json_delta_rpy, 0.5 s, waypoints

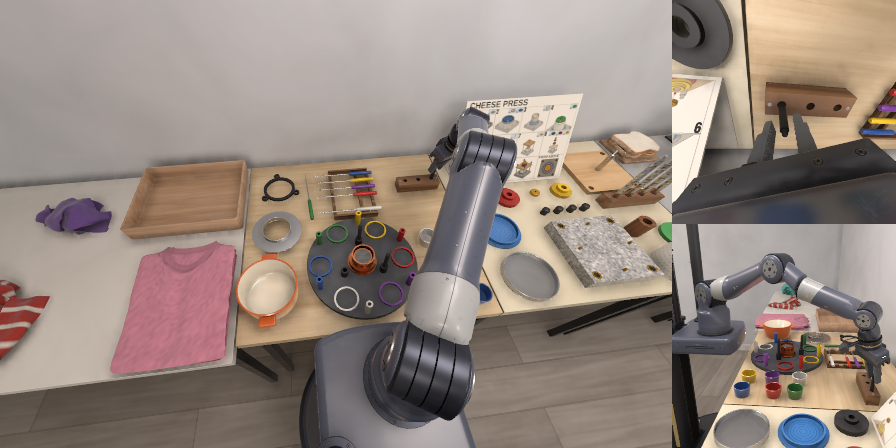R 694 -299 93, 24 10 -96, -38 92 0, 28. Base. Head -7 54. Camera 14 143 765, 58 -7 -81, -12 -99 0

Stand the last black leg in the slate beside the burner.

{"arm": {"position": {"x": 2.8, "y": 1.7, "z": -23.8}, "rotation": {"roll": -0.1, "pitch": -0.1, "yaw": 0.0}}}
